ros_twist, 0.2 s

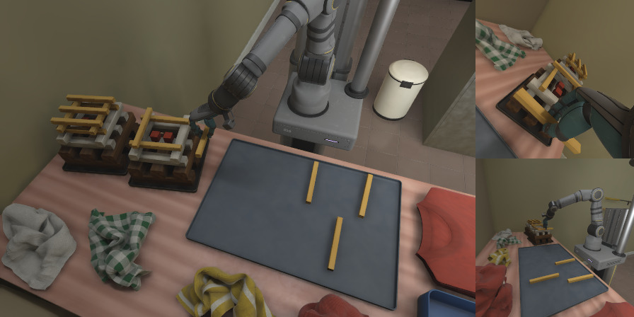R 418 -239 169, 0 0 -100, 10 -99 0, 11, tips 12 26 104, 18 49 105, 3 50 105. Base. Camera 904 56 790, -56 -23 -80, -34 94 -3

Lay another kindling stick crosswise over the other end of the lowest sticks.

twist: {linear: {x: 0.015, y: -0.195, z: 0.070}, angular: {x: 0.00, y: 0.02, z: 0.22}}
gripper: {position: 0.000}
thumb: {thumb_x: 0.002, thumb_y: 0.024, thumb_z: -0.011}
index: {index_x: -0.002, index_y: -0.014, index_z: -0.008}
middle: {middle_x: -0.001, middle_y: -0.008, middle_z: -0.004}
cmd_vel: {linear: {x: 0.000, y: 0.000}, angular: {z: 0.00}}
